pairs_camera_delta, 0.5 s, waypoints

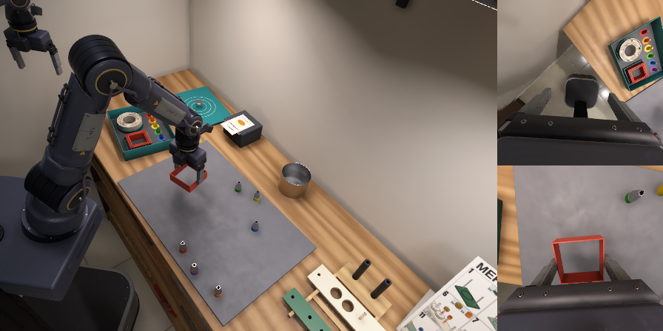R -197 24 1075, -11 67 74, 82 48 -31, 85. L -667 -314 1051, -12 67 73, 99 16 1, 110. Base. Camera 1791, 12 -67 -73

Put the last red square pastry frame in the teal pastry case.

R: position x=-116 y=-105 z=+55 rotation rx=+4.1 ry=-23.8 rz=-26.0 grip=-4 | L: position x=+0 y=+0 z=+1 | base forward=+0 left=+0 turn_left=+0.0
